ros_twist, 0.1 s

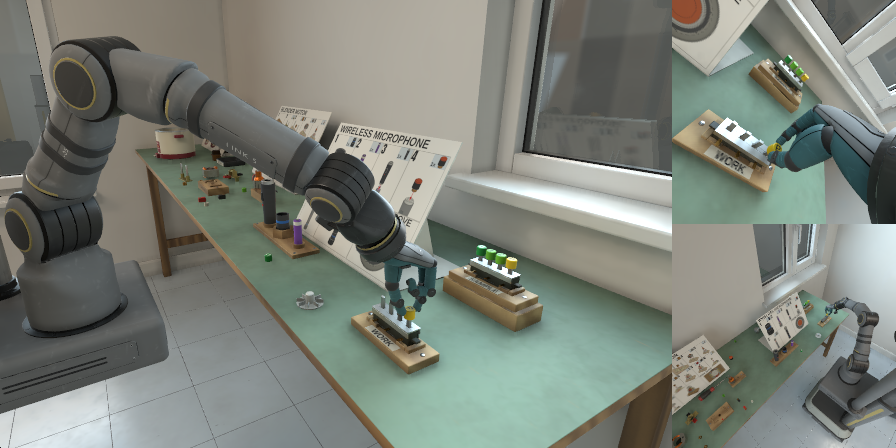R 461 -354 75, 3 0 -100, 99 -16 3, 5, tips 12 26 105, 13 51 105, 6 36 58. Base. Camera 100 -743 379, 50 80 -33, 85 -53 -1

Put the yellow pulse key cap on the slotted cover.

twist: {linear: {x: 0.003, y: -0.002, z: -0.003}, angular: {x: 0.00, y: 0.00, z: 0.00}}
gripper: {position: 0.000}
thumb: {thumb_x: 0.000, thumb_y: 0.000, thumb_z: 0.000}
index: {index_x: 0.000, index_y: 0.000, index_z: 0.000}
middle: {middle_x: 0.000, middle_y: 0.000, middle_z: 0.000}
cmd_vel: {linear: {x: 0.000, y: 0.000}, angular: {z: 0.00}}
